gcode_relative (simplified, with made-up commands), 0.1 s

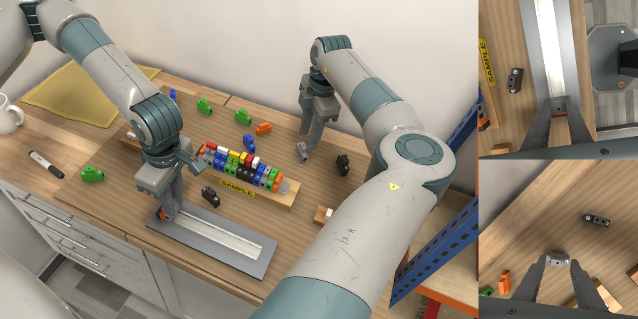R 766 -131 89, 0 0 -100, -73 -69 0, 45. L 420 54 87, 0 0 -100, -100 -7 0, 25. Base. Camera 120 -258 748, 57 29 -77, 49 -87 4

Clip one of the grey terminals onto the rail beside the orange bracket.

T2 G91 G1 X-0.3 Y0.0 Z-1.8 A0.0 B0.0 C0.0 S0.0
